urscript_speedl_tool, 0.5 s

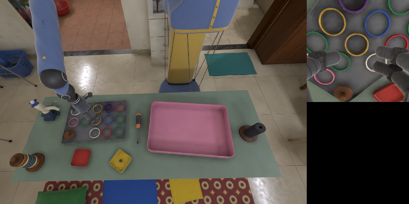R -425 801 356, 2 100 0, 70 -2 -71, 56, tips 0 -40 164, 15 38 166, -15 38 166. Base. Camera 914, -3 88 48, 100 4 0

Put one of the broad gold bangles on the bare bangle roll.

speedl(in_tool([-0.020, -0.017, 0.062, 0.00, 0.00, 0.01]), a=5)
rq_move(161)
set_thumb([0.000, 0.000, 0.000])
set_index([0.000, 0.000, 0.000])
set_middle([0.000, 0.000, 0.000])
set_base([0.000, 0.000, 0.000])
